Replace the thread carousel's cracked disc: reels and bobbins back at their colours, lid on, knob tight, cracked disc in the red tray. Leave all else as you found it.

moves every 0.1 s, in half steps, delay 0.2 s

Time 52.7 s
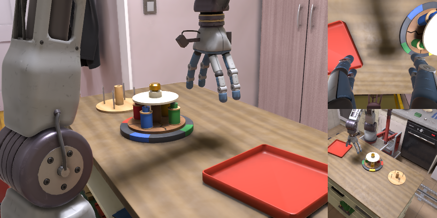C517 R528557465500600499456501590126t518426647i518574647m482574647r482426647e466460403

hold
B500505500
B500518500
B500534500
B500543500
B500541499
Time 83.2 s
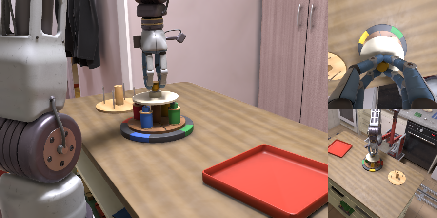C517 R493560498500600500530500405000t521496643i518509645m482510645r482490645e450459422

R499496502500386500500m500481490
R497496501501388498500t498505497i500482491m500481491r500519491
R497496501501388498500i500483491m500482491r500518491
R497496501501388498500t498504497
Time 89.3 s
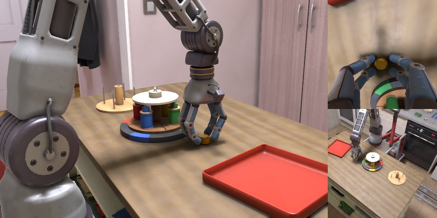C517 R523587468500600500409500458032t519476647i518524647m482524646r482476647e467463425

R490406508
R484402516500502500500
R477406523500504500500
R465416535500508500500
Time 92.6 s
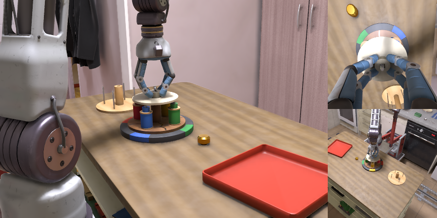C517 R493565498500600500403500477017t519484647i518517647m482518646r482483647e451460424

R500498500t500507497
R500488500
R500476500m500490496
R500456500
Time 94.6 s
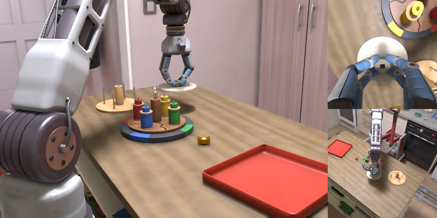C517 R510572543500600499403500477011t519487646i518514646m482516646r482485646e469479462

R502552501
R500532500
R500522500t499509496i500485494
R500510500t499504498i500491496m500491497r500510496
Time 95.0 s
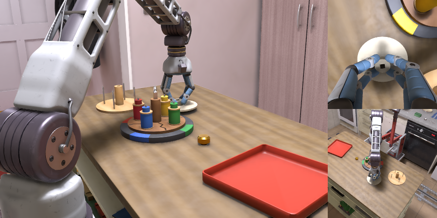C517 R511586544500600500403500477011t519487646i518514646m482516646r482485646e472484467

R500504500t499496500i500501499m500500499r500500499
Rt499490500i500508500m500507500r500493500
Rt499490501i500509501m500508501r500492501
Rt500492501i500509501m500508502r500492501
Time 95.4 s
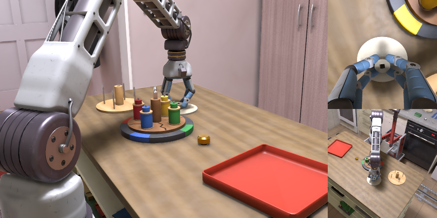C517 R511589544500600500403500477015t519485646i518516646m482517646r482483646e472485468

Rt500497501i500504501m500503501r500496501
Ri500501500r500499500
Rt500501500
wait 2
R500488500
R500474500
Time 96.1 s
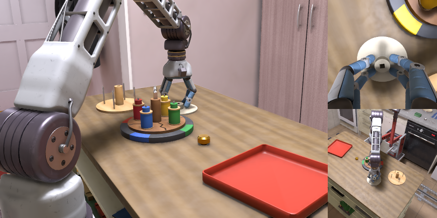C517 R511589544500600500403500477032t518476647i518524647m482524647r482476647e472485468

R500454500
R499434497
R498412492500502500500
R495402485500506500500
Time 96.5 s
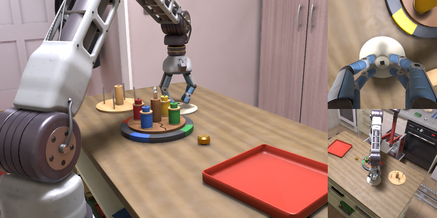C517 R511584544500600500403500477032t518476647i518524647m482524647r482476647e471484467

R490400473500510500500
R487406460500514500500t500502500i500498500m500498500r500502500
R481428442499518502500t500504499i500495499m500494499r500506499
R476452427499524502500t500501500i500499500m500498500r500502500
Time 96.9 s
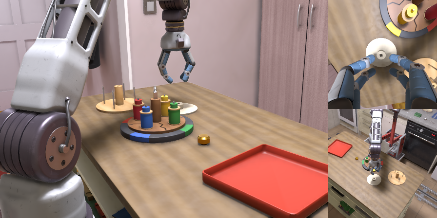C517 R509563541500600500402500481032t518476647i518524647m482524647r482476647e468477459

R471476413499528502500
R470496407500530500500t500499500i500501500
R473514416498528499500r500499500
R478524436497522501500
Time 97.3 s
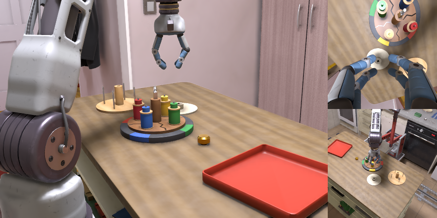C517 R504552526500600501400500498028t518478647i518522646m482521647r482479647e461467444

R488526462499514502500
R494522483
R499514495
hold
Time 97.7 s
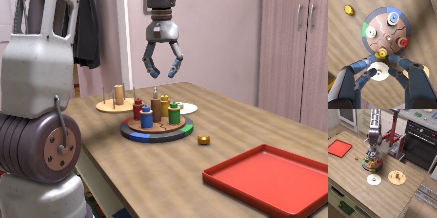C517 R499556512500600500401500515028t518478647i518522646m482522647r482478647e456462433

hold
hold
R502508501
R502518501
R500532500
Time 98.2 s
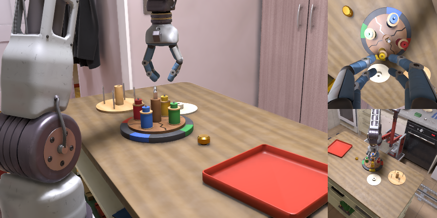C517 R499558511500600500401500515028t518478647i518522646m482522647r482478647e456462433

R499544502
R501554503
R500556500
R500554500
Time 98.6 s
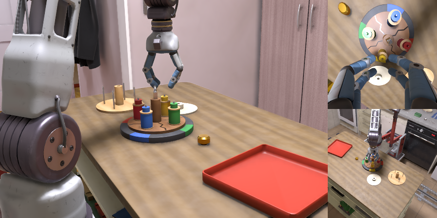C517 R499564511500600500401500515028t518478647i518522646m482522647r482478647e457463435

R500550500t500502500i500499500m500498500r500502500
R500536500t500505500i500496500m500494500r500505500
R500522500r500505500
R500510500t500505500i500496500m500494500r500505500
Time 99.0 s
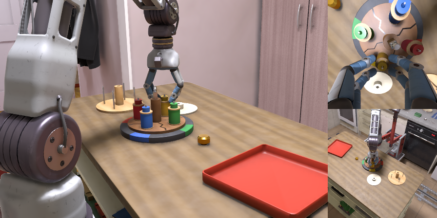C517 R499576511500600500401500515028t518478647i518522646m482521647r482478647e460465440

Rt500505500i500496500m500494500r500505500
Rt500505500i500496500m500494500r500505500
Rt500499500i500496501m500499500r500505500
Rt500502499i500498499m500496498r500503499
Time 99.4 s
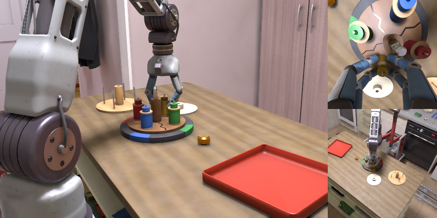C517 R499579511500600500401500515017t518484647i518517646m482515647r482484647e461466441

Rt500506498i500493497m500491496r500507497
R500498500t500510496i500490495m500487494r500511494
R500490500i500490496m500488495r500511495
R500478500i500490496m500490496
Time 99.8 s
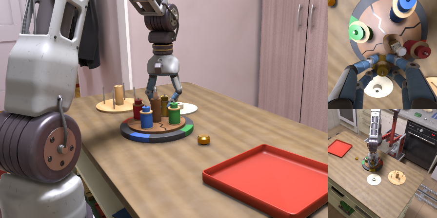C517 R499579511500600500401500515015t518485647i518516647m482513647r482486647e461466441

R500458500i500489496r500508497
R500442500
R500432500
R499432502i500488495m500490496
